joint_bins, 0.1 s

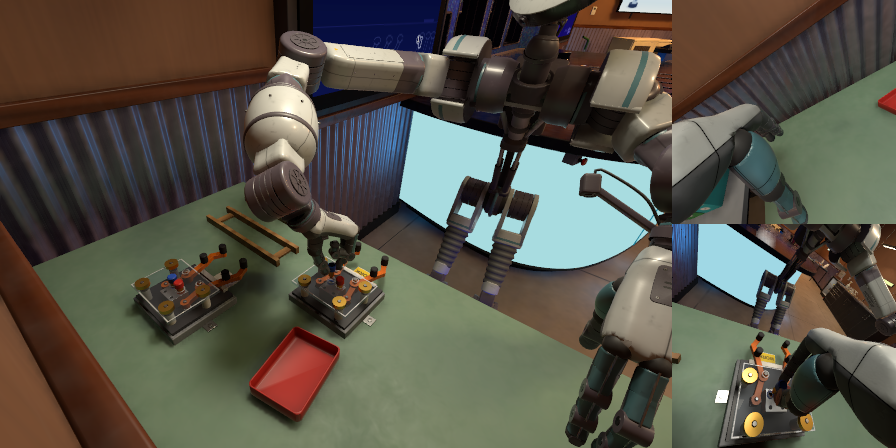R joints 123 39 -116 80 136 -89 -119, 690 -217 108, -1 1 -100, -87 50 2, 4, tips 22 41 153, 24 74 155, 9 56 78. L joints 84 40 -42 102 45 -93 39, 811 219 241, 1 -1 -100, -100 0 -1, 119, tips 21 14 152, 30 -130 154, 6 -130 154. Torso joints 480. Base. Camera 1167 80 600, -70 -43 -56, -55 84 4

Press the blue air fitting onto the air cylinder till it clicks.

128 128 128 128 128 128 128 0 128 128 128 128 128 128 128 128 128 128 128 128 128 128 128 128 255 128 128 128 128 128 128 128 128 128 128 128 128 128
